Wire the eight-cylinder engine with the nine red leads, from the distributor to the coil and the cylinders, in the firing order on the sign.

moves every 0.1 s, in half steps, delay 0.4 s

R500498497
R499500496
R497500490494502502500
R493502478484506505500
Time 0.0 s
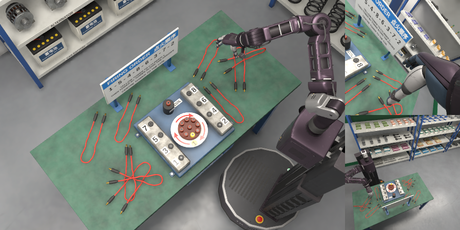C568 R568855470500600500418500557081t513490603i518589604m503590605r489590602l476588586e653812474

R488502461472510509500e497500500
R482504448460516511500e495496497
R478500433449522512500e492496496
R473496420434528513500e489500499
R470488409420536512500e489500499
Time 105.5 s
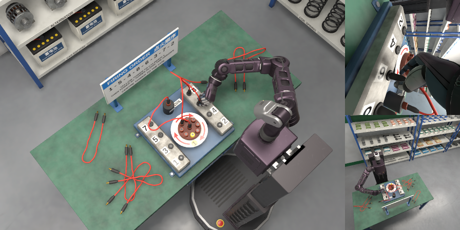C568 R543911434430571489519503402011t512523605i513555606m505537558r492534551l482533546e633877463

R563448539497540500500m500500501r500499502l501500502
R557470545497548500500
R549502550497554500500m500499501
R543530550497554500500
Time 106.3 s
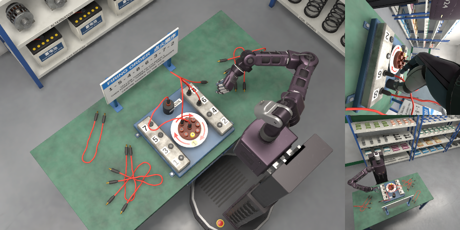C568 R564896446431571514481501402015t512520605i512558606m505537562r492534556l482533550e663861457

hold
R499500499
hold
hold
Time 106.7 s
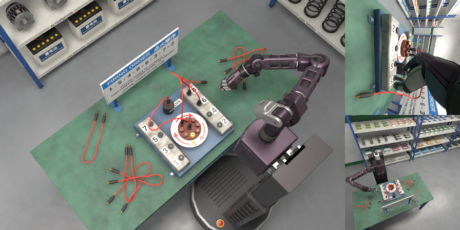C568 R568902452435571528460500408015t512520605i512558606m505537562r492534556l482533550e669858454

hold
B501497503
B502488511
B505475524
B508462535
B511452544
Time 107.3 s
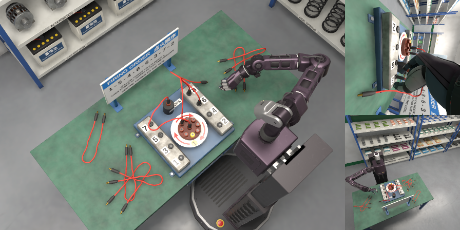C568 R569902452435571529459500409015t512520605i512558606m505537562r492534556l482533550e669858454

B512447548
B512447549
B511451545
B509459539
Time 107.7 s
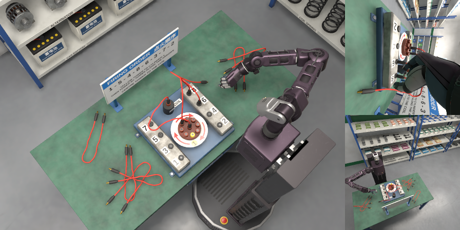C568 R568902458433571524466500406015t512520605i512558606m505537562r492534556l482533550e668858471

B506470529
B503483516
hold
hold
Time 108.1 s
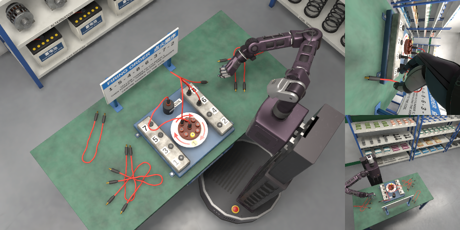C568 R566902471431571515479500402015t512520605i512558606m505537562r492534556l482533550e663858495

hold
hold
hold
hold
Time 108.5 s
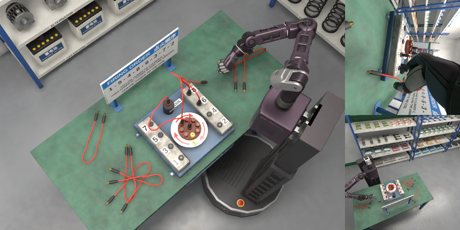C568 R565902474430571512483500401015t512520605i512558606m505537562r492534556l482533550e662858500

hold
hold
R491472494501498495500
R485440490503496489500
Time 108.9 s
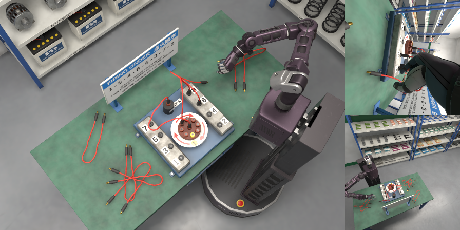C568 R565902474430571512483500401015t512520605i512558606m505537562r492534556l482533550e662858500

R473400483505492481500
R466380479505490474500
R457370475508488463500e370488532
R453378472509488453500e343456527
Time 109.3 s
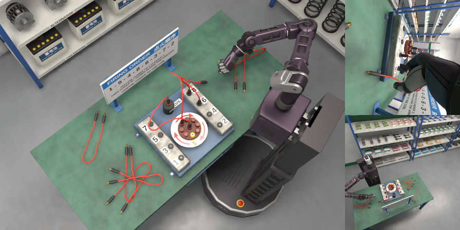C568 R564897474432573511485501401015t512520605i512558606m505537562r492534556l482533550e660858501

R455410471514486447500e343426516
R460448473516486446500
R464500475519486446500e396392486
R467548480520490448500e408406476
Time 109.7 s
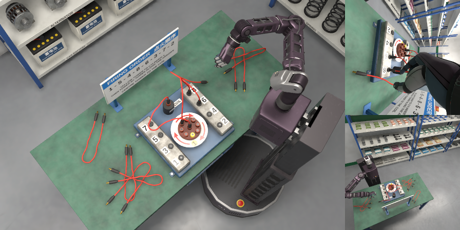C568 R558875469449586510493508401015t512520605i512558606m505537562r492534556l482533550e638856506

R476596487521492457500e426436475
R486628492516494469500e439466476
R493642497511496479500e451486481
R497646499507498484500e454516486
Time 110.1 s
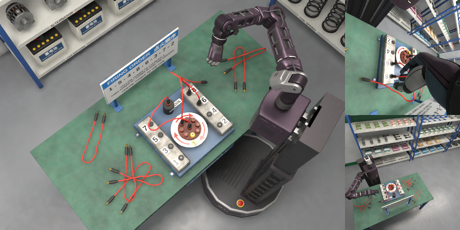C568 R551873465481597518507519402015t512520605i512558606m505537562r492534556l482533550e615837504

R498638501506498487500e456542489
R497624502505498490500e459558490
R494602506505498492500e469556491
R492580507504500495500
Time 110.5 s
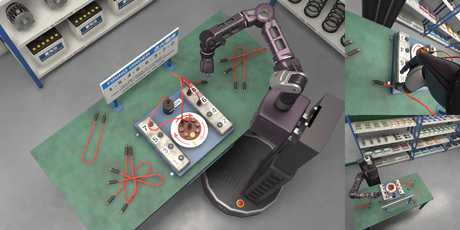C568 R550898465497597526514526404015t512520605i512558606m505537562r492534556l482533550e604834500

R493550504503500498500
hold
hold
hold
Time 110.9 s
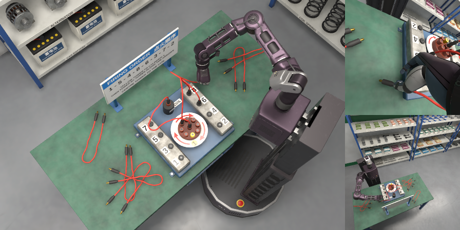C568 R549919466503596529516528405015t512520605i512558606m505537562r492534556l482533550e597844498

hold
R505514504500498500500
R507528508500496500500
R508538509500496500500
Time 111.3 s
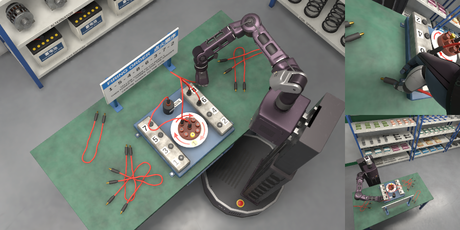C568 R548922467503596529516528405015t512520605i512558606m505537562r492534556l482533550e596846497

R501538509501496502500t500501500i500497500
R495532508t501506499i501493499r500500499
R490524503t500502500i500498500r499500500
R492512498
R496504498
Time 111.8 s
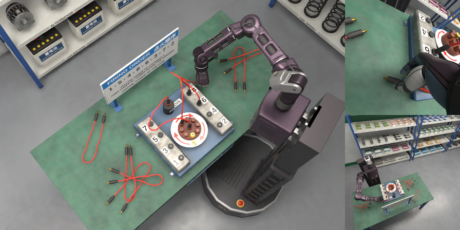C568 R549927468503596529518528406015t512520605i512558606m505537562r492533556l482533550e596850498

hold
Rt500504500i501494500
Rr501500500
Rt500505500i501493500
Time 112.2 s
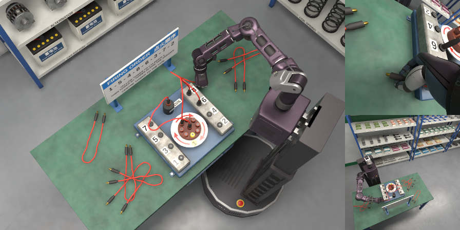C568 R548931469502596529519529406011t513523604i513555606m505537562r491533556l482533550e595852497

hold
Rt501506498i501492497r500500499
Rt501511496i502487495m500500498r500500498l500500498
Rt501516494i502484493m500500497r500500497
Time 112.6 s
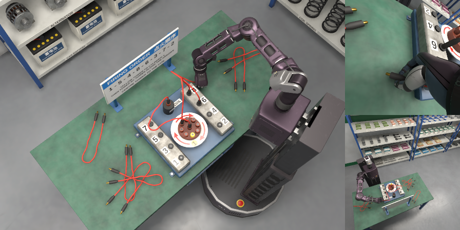C568 R548931469502596529519529406006t513525605i513551606m505537562r492533556l482533550e595852497

Rt501516495
Ri503485494m500500497r500500498l500500498
Rr500500498
Rt501515495m500500497r500500498l501500498
